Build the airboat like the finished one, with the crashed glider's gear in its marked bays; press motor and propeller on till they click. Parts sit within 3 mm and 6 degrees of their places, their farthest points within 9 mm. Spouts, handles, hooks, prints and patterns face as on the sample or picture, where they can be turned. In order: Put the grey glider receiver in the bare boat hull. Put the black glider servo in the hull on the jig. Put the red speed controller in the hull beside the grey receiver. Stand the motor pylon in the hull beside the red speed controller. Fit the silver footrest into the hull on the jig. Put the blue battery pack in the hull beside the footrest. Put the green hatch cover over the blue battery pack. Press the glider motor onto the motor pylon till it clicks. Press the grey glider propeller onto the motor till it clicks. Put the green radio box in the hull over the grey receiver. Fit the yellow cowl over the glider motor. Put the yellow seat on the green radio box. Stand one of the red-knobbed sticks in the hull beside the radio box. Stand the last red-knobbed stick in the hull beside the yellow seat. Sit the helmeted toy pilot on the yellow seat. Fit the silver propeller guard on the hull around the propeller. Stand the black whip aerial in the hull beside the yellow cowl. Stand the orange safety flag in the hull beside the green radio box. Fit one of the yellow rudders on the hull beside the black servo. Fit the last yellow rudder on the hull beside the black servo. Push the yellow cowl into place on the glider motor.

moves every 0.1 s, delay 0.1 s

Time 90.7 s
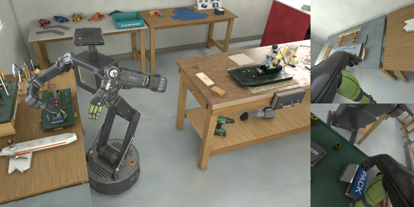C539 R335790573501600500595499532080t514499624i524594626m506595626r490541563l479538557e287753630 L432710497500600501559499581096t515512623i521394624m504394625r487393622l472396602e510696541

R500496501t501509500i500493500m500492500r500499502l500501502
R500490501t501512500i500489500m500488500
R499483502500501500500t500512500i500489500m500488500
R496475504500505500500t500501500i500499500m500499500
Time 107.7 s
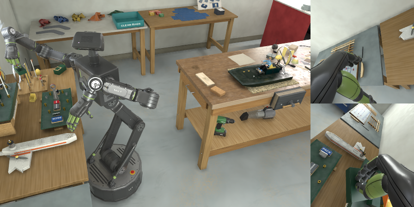C539 R278710612501600500527499404003t515536624i524552625m505556625r490542556l478541551e297716675 L413710478500600501574499567096t515512623i521394624m504394625r487393622l472396602e498696505

R536485500e506491510
R546495489e506497511
R548512477t501513496m500490495
R545525469500499500500t502515495i498494497m500489494
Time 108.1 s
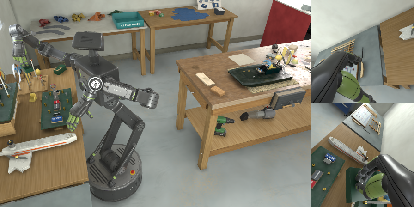C539 R294706610501600500527499404003t515536624i524552625m505556625r490542556l478541551e299714678 L413709478500600501574499567096t515512623i521394624m504394625r487393622l472396602e498696505

R540533466500496499500t502517494i498493497m500488494
R537538466500490499500t502518493i498492497m500487493
R534542467499481499500
R533544468499474500500t501517494
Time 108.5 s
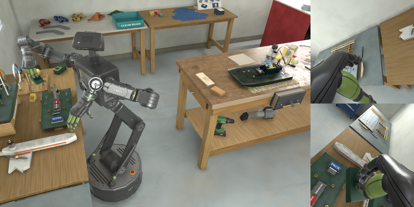C539 R313723594501600500542500409003t516536624i524553625m505556625r490542556l478541551e297719675 L413710478500600501574499567096t515512623i521394624m504394625r487393622l472396602e498696505

R531546470499469500500
R529548471499467500500
R527550474500466499500
R525551476500467500500
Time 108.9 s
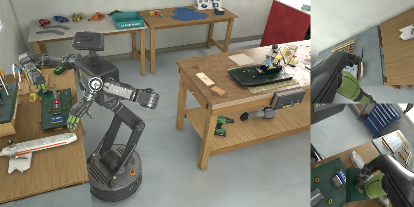C539 R324741583501600500574499433003t516536624i524552625m505556625r490542556l478541551e293727664 L413710478500600501574499567096t515512623i521394624m504394625r487393622l472396602e498696505

R523553479499469500500
R520554483499472500500
R516552488500478500500
R511545493500486500500
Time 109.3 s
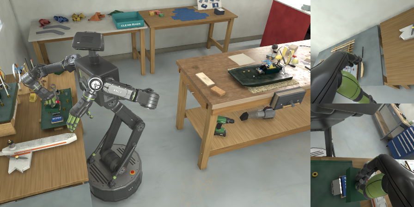C539 R333764574501600501596499472003t516536624i524552625m505556625r490542556l478541551e293741647 L413710477500600501574499567096t515512623i521394624m504394625r487393622l472396602e498696505

R506534497499494500500
R502522500
hold
R500501502
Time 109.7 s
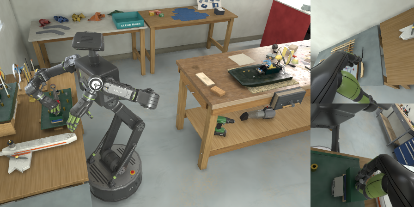C539 R336778572501600500598499480003t516536624i524552625m505556625r490542556l478541551e295748644 L413710477500600501574499567096t515512623i521394624m504394625r487393622l472396602e498696505

R500499501
hold
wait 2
R500498502
R500498503
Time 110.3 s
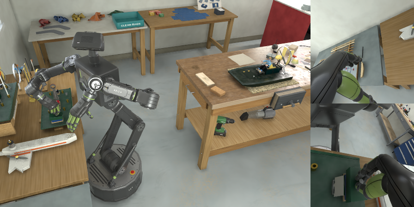C539 R336778572501600500598499480003t516536624i524552625m505556625r490542556l478541551e295749644 L413710477500600501574499567096t515512623i521394624m504394625r487393622l472396602e498696505

Rt500517493
hold
hold
R499501501500498498500
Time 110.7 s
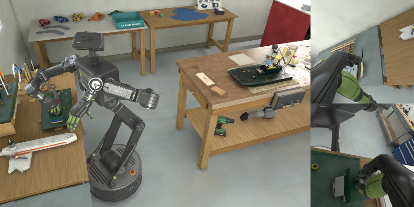C539 R336777573501600500598499480002t516536624i524552625m505556625r490542556l478541551e295749645 L413710477500600501574499567096t515512623i521394624m504394625r487393622l472396602e498696505

R498503501500496497500
R498505502500496497500
R499507502500497498500
R500508502500498499500
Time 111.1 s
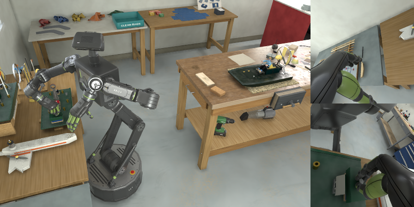C539 R335779573505600500599495484002t516536623i524552625m505556625r490542556l478541551e296749644 L413710477500600501574499567096t515512623i521394624m504394625r487393622l472396602e498696505

R500508502
hold
R500501501
R500499501
